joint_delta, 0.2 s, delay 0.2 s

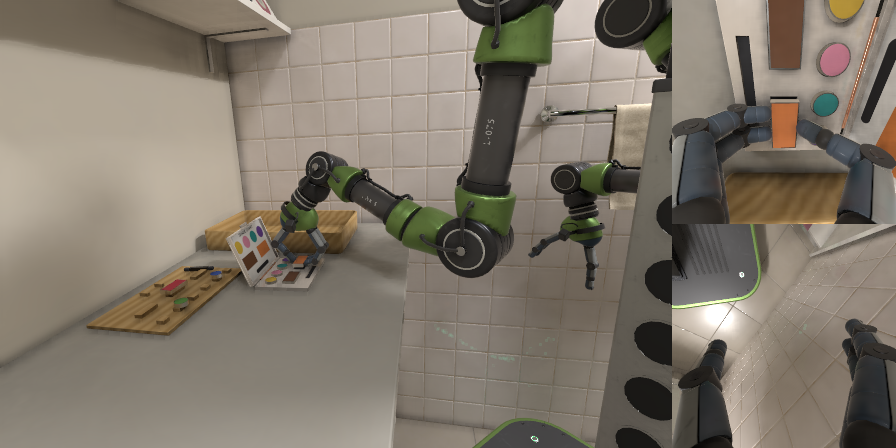R joints 4 -47 136 -1 -110 -4, 175 -226 738, 31 0 -95, 95 0 31, 126, tips 0 -75 146, 12 74 147, -12 74 147. L joints 15 -1 115 -19 -76 -155, 488 369 812, 2 3 -100, 75 66 4, 23, tips 0 21 129, 12 -20 131, -12 -18 131. Torso joints 560. Base. Camera -248 741 1130, 81 -52 -26, -56 -83 -5

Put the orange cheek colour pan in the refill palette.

R501500500500500499500i500500500m500500500 L501498496500507502497t500498500i500502499m500501500 B500500500
